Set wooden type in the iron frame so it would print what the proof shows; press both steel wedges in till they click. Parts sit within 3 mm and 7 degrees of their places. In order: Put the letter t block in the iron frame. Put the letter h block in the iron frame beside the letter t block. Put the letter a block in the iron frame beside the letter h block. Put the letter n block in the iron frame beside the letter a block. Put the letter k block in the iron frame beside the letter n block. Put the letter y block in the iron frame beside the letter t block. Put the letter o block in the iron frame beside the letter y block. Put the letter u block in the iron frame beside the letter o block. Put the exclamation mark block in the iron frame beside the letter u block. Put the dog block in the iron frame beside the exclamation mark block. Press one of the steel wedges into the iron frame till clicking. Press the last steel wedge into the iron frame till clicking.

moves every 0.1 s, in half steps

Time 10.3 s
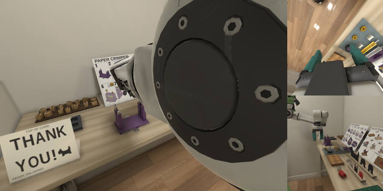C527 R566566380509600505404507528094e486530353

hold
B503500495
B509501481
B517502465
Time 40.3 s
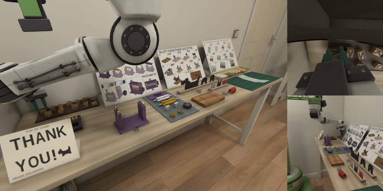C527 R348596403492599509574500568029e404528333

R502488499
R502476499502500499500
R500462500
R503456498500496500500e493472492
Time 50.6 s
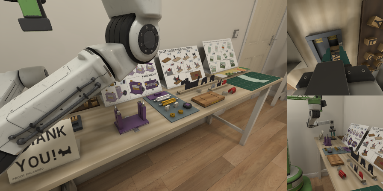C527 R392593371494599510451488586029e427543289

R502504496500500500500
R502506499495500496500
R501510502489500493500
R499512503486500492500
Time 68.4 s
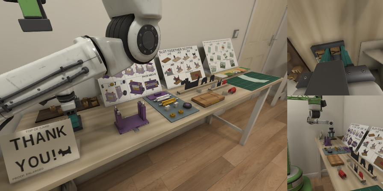C527 R414596370499600500549500413037e420528288

R502492499501500497500
R502482499
R499474498
R498470504500498500503
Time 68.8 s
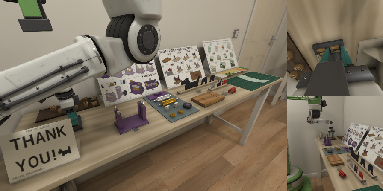C527 R414592370500600500549500413037e420526288

R491472519500484500500
R480478540500466500500e473496537
R464482565500444500500e462506562
R453484586500428500500e457514584
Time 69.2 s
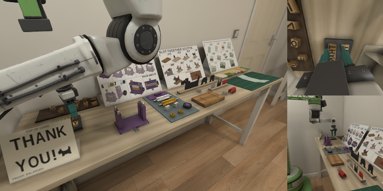C527 R409588378500600500569500428040e415526296

R449490595500420500500e458516594
R449494595500418500500e464512596
R448502593500420500500
R449510591501422502500
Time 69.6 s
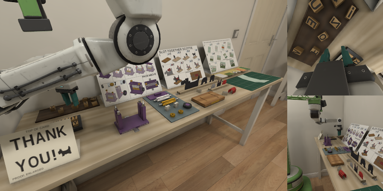C527 R397587401501600500599499487040e407529316

R461514572499438503500
R475516548501458502500
R485514523501478502500
R495512508
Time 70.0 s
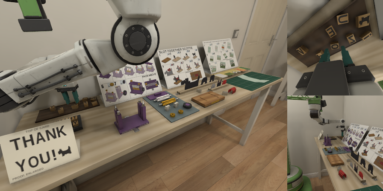C527 R392590410501600500599499514040e405532328

hold
R500502500
hold
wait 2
R500510500500498500500
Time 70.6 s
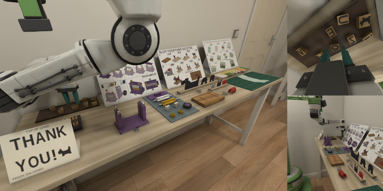C527 R392591410500600500599500514040e405532328

R500520500
R500524500500498500500
R500522500500498500481e501504502
R500514500
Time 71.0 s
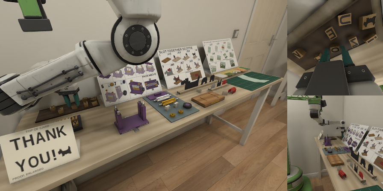C527 R392595410500600500599500516040e406534329

hold
R500500500
hold
hold
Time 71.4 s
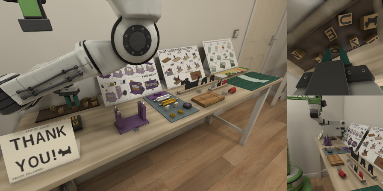C527 R392596410500600500599500516029e406534329

hold
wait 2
R500488500
R500476500498500501500
R500462500
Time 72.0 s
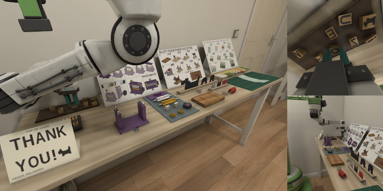C527 R392594410500600500599500516029e406533329

R502456496500504500500
R508464479500518500500
R516476456500534500500
R527482428500556500500
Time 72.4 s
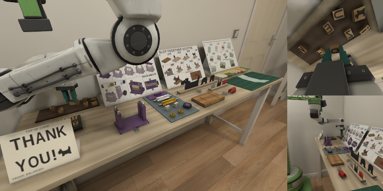C527 R394586405499600500600501502029e405530324

R533484406500574500500e520478404
R537492397499580498490e528476398
R538498396499582498500e537480397
R538506396499582498500e545484399
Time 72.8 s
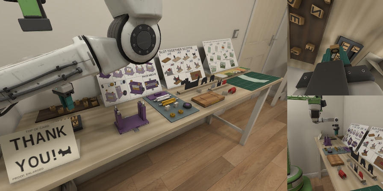C527 R401584384499600501585501447029e411526302

R538512399499578498500
R530516422499562498500
R520516447500544500500
R510516473500522500500
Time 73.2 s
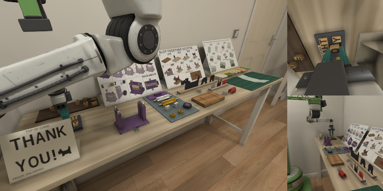C527 R407587367500600501552501414029e421524286

R504514491
hold
hold
hold
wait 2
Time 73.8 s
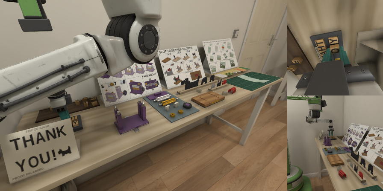C527 R408589366500600500550500413029e422524285

R500508500509502507500
R497516499518502510500
R500516500515500510500
R500514500508500505500
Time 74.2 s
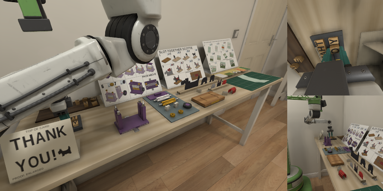C527 R408592366494599509549511413029e427528280

R502510499
R502504496
R502506499494500497500
R500508500489500493500
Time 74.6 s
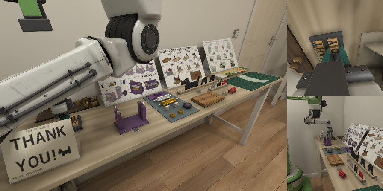C527 R408594366495599508548510413029e427529280

R499510503486500492500
R499510503487500494500
R502508503491500496500
R505504504
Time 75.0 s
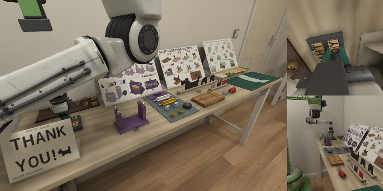C527 R408596366499600500549500413029e422528286

hold
hold
hold
R501500502502500499510
R500500500502500499508
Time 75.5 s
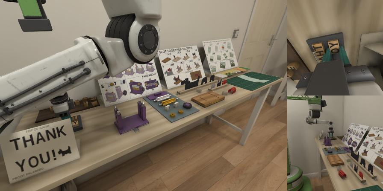C527 R408596367500600500549500413029e422528286

R500500500
hold
hold
hold
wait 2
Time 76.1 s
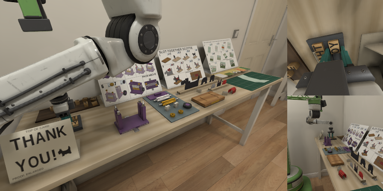C527 R408596367500600500549500413037e422528286

R500492500
R500482500
R500472500
R500468504500498500503
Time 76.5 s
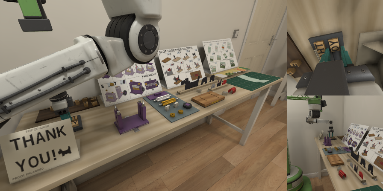C527 R408592367500600500549500413037e422527285

R498472524502486499500
R494478552502470496500e471502541
R491482587505452492500e457514569
R485484611508440490500e455524589
